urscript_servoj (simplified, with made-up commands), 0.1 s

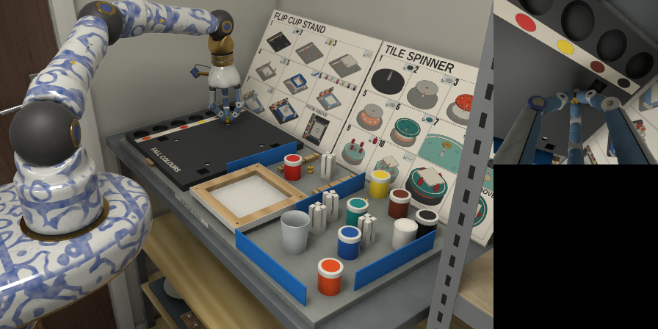R joints -56 69 -62 64 57 75 1, 588 280 64, 2 -3 -100, 100 1 2, 8, tips 0 -13 147, 9 5 146, -11 6 148. Torso joints 571. Base. Camera -85 -847 644, 47 73 -49, 83 -56 -3
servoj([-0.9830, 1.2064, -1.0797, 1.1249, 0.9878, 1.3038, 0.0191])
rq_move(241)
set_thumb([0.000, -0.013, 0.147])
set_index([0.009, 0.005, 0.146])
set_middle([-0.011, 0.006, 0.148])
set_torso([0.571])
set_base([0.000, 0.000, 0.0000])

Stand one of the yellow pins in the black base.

servoj([-0.9669, 1.2185, -1.0756, 1.0907, 0.9833, 1.3239, 0.0331])
rq_move(255)
set_thumb([0.000, -0.005, 0.143])
set_index([0.003, 0.001, 0.143])
set_middle([-0.001, -0.001, 0.141])
set_base([0.000, 0.000, -0.0002])
